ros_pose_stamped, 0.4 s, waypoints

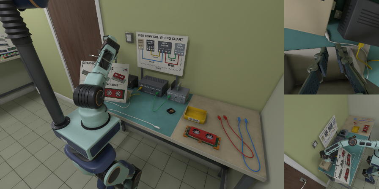R 560 335 981, -9 -18 -98, 53 -84 11, 20. Base. Camera -301 -499 1527, 70 45 -56, 53 -85 -2
pose: {position: {x: 0.5598, y: 0.3345, z: 0.9814}, orientation: {x: 0.958, y: 0.270, z: -0.066, w: 0.073}}
gripper: {position: 0.0200}
base: {forward: 0.0000, left: 0.0000, turn_left: 0.000}

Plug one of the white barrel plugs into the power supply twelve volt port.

pose: {position: {x: 0.5601, y: 0.3395, z: 0.9071}, orientation: {x: 0.958, y: 0.284, z: -0.015, w: 0.033}}
